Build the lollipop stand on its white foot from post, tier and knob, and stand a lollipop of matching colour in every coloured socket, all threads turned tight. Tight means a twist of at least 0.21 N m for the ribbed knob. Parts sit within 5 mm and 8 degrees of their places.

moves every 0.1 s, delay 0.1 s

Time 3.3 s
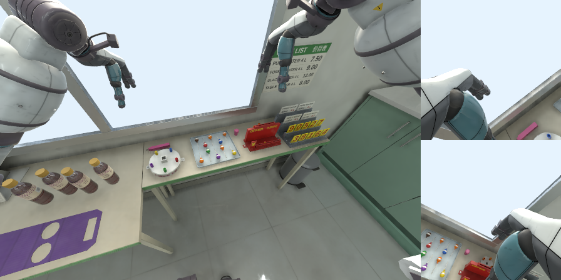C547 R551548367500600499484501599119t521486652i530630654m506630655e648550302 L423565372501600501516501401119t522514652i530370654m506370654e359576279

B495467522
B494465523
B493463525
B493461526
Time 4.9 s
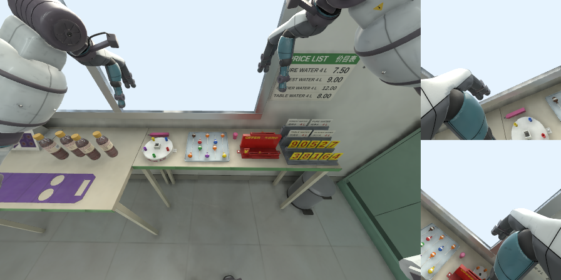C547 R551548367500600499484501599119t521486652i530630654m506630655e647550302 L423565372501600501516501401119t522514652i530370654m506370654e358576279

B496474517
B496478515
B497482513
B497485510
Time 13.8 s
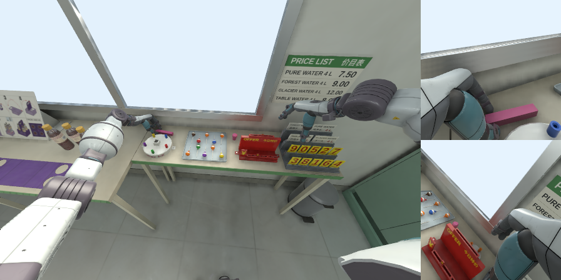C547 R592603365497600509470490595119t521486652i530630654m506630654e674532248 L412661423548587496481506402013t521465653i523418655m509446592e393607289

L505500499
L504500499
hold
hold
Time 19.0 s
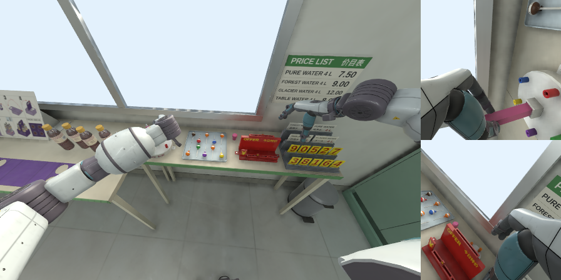C547 R592603365497600509470490595119t521486652i530630654m506630654e674532248 L421631391418556512486501401005t522460653i524426655m509445578e378602281

L506511499501500505500
L503510499501500503500
L501506499
L500503500
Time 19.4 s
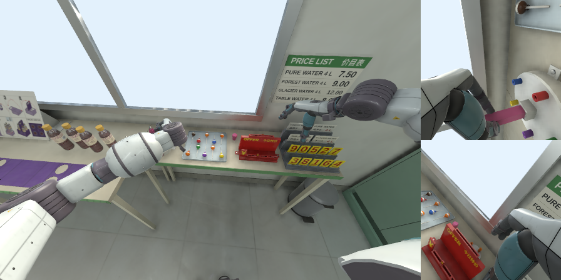C547 R592603365497600509470490595119t521486652i530630654m506630654e674532248 L424635391414549512486501401005t522461653i524426655m509445578e381604282

L500502500
hold
hold
Lt502489497i502511497
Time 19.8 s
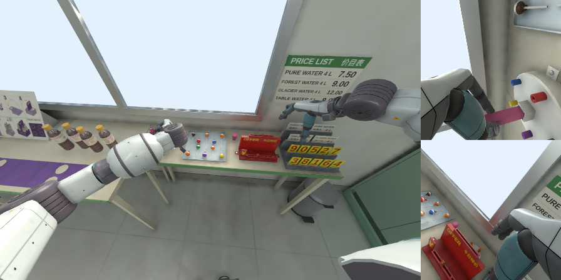C547 R592603365497600509470490595119t521486652i530630654m506630654e674532248 L424636391414549513486502401005t521461653i524425655m509445578e382605282

Lt501495499i501505499
Lt500501500i500499500
hold
Lt500501500
Li500500499
Lt501502500i500498500
Lt501506500i499493500m500500502
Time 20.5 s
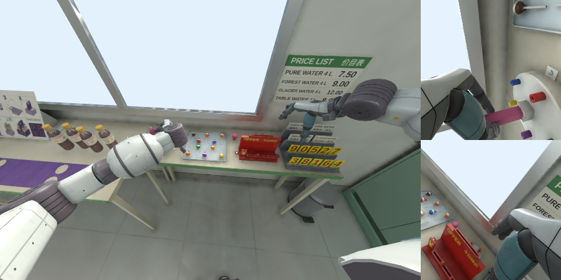C547 R592603365497600509470490595119t521486652i530630654m506630654e674532248 L424636391414549513486501401008t521462653i524424655m509445578e382605282

Lt500509500i498490500
Lt500506500i499493500m500501509
Lt500502500m500500507
Lm500500508
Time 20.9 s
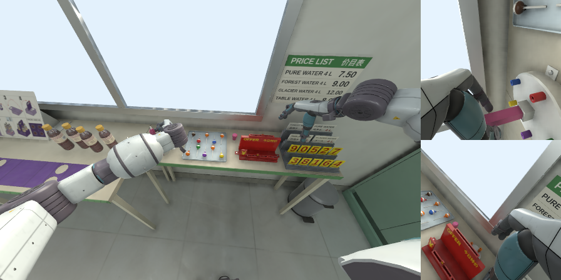C547 R592603365497600509470490595119t521486652i530630654m506630654e674532248 L424636391414549513486501401020t521470653i522414655m509445582e382605282

Lt500499500i500501500m500499504
L504496499t500503500i500497500m500500503
L510491498t500506500i499494500m500500503
L517486498t500510500i499491499e507496510
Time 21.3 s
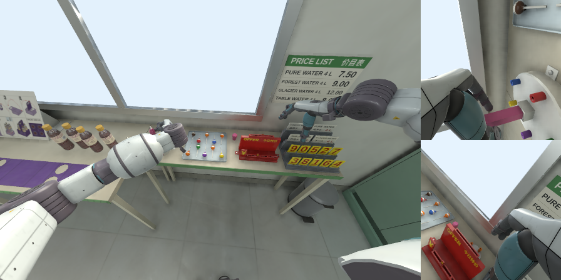C547 R592603365497600509470490595119t521486652i530630654m506630654e674532248 L424636390414549513486501401021t521470653i522413655m509445590e382605282

L523483498499500500500t500511500i499490499
L528487499498503498500t500511500i500489500m500500501
L534496502496507496500t500511500i500489500
L542502504494510495500t500511500i500489500e516502512
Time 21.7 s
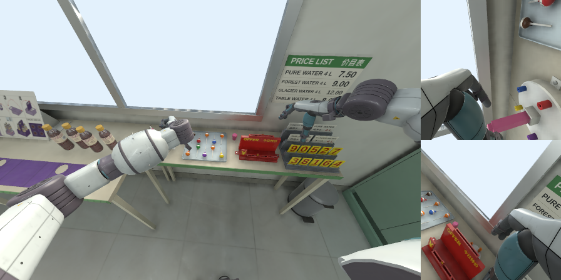C547 R592603365497600509470490595119t521486652i530630654m506630654e674532248 L433630390414550514485500401039t521483653i521401654m509445592e385604286

L551504505492513494500t500511500i500489500e520501515
L559504506491515493500t500511500i500489500e523502515
L562505506491515492500t500511500i500490500e526503515
L563505507491516492500t500511500i500491500e527502516
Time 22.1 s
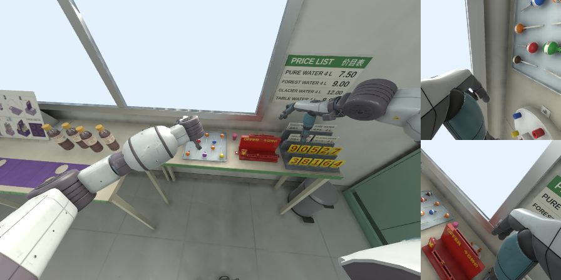C547 R592603365497600509470490595119t521486652i530630654m506630654e674532248 L454632392422558522467492406061t521497653i521386655m509445593e394605292

L563505507491516492500t500508500i500495501e528501516
L563505507491516492500i500496500e529501515
L563504507491516491500e530500515
L563506507490517491500e530499514
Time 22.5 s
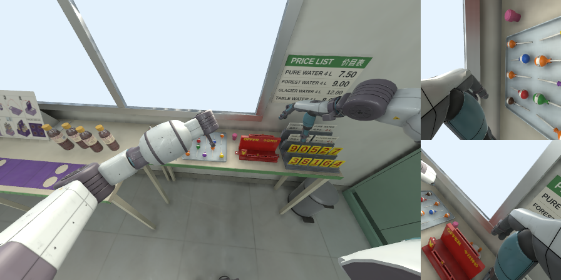C547 R592603365497600509470490595119t521486652i530630654m506630654e674532248 L481634395434569530446485417077t521509653i521377655m509445593e406605299

L563505507491517491500e532498514
L563505508491516491500e534498514
L563506507491516491500e536497514
L563506507491516491500
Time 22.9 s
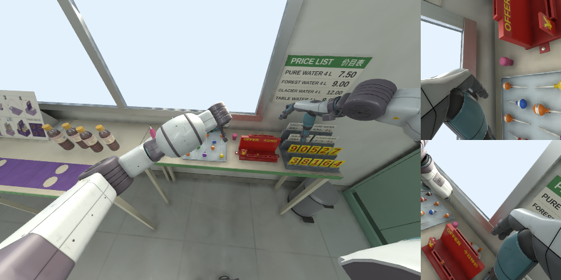C547 R592603365497600509470491595119t521486652i530630654m506630655e674532248 L508636398450580534427482434078t521509653i521375654m509445593e420604305

L562505508491516491500
L562507507491516491500
L562508507492516491500
L563509505493516491500e538481515
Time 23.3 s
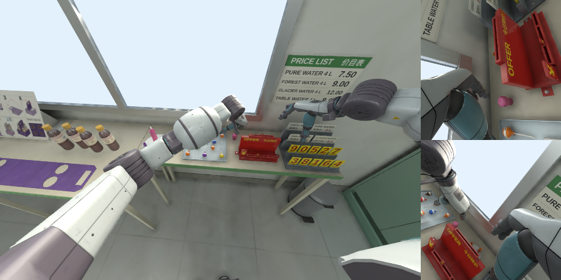C547 R592603365497600509470491595119t521486652i530630654m506630655e674532248 L535639401467589532412484455078t521509653i521375654m509445593e437602311

L563510504493516491500e533464522
L560510502494514491500e532459522
L557512500495512491500e535466515
L549512498496511491500e533474509
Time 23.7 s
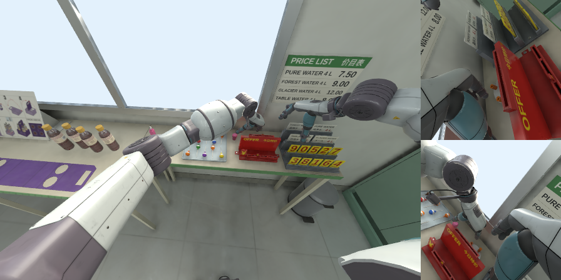C547 R592603365497600509470491595119t521486652i530630654m506630654e674532248 L562643403484595528403491477078t521509653i521375654m509445593e453590319

L539510498497509492500e529481506
L527508499498506494500e522490502
L518507499499504496500
L510504499
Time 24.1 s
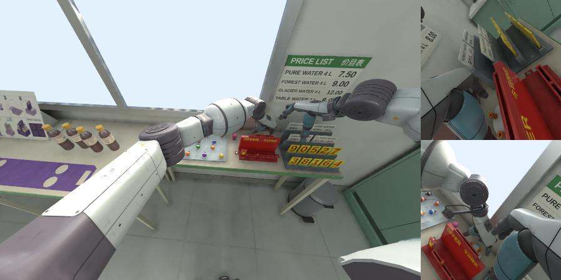C547 R592603365497600509470491595119t521486652i530630654m506630654e674532248 L579647402497597525401499489078t521509653i521375654m509445593e465581321

hold
hold
hold
L499511500
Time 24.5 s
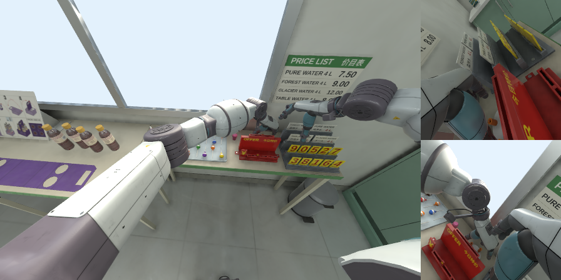C547 R592603365497600509470490595119t521486652i530630654m506630655e674532248 L582648401499597525400501491078t521509653i521375654m509445593e468582321

L499522500
L499528500500499500500
L500525500i500503500
L500521500t500496500i500506500
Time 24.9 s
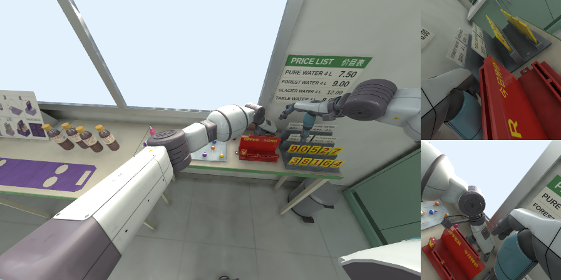C547 R592603365497600509470490595119t521486652i530630654m506630654e674532248 L582657401499597525400501490078t521509653i521376654m509445593e470586319

L500515500
L499508500t500497500i500502500
Li500502501
Lt500496501i500506501m500501498
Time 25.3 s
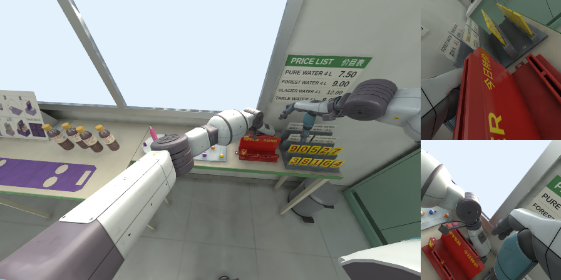C547 R592603365497600509470490595119t521486652i530630654m506630654e674532248 L582662401499597525401501490071t521505654i521381654m509445593e472589317

Lt500498500i500502500m500501500
Lt500496499i500502499m500500501
Lt500494499i500503499
Lt500497500i500504500
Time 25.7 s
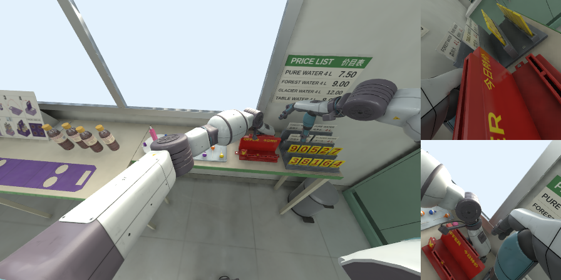C547 R592603365497600509470490595119t521486652i530630654m506630655e674532248 L582662401499597525401501490064t521501653i521385655m509446593e472589317

Lt500497501i500505501
Lt500489501i500513501m500500496
Lt500480501i501519501
Lt501478500i502521500m500501496
Lm500500496
